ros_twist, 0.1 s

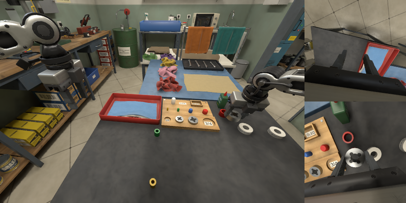R 489 -368 67, 20 -5 -98, -22 -97 0, 55. L 437 253 192, 0 -1 -100, 99 -10 0, 50. Base. Head 0 39. Camera 126 0 438, 78 0 -63, 0 -100 0

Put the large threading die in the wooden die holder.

right_twist: {linear: {x: -0.007, y: 0.187, z: -0.003}, angular: {x: -0.01, y: -0.01, z: 0.26}}
right_gripper: {position: 0.044}
left_twist: {linear: {x: 0.000, y: 0.000, z: 0.000}, angular: {x: 0.00, y: 0.00, z: 0.00}}
left_gripper: {position: 0.050}
cmd_vel: {linear: {x: 0.000, y: 0.000}, angular: {z: 0.00}}
head: {pan: 0.00, tilt: 0.00}
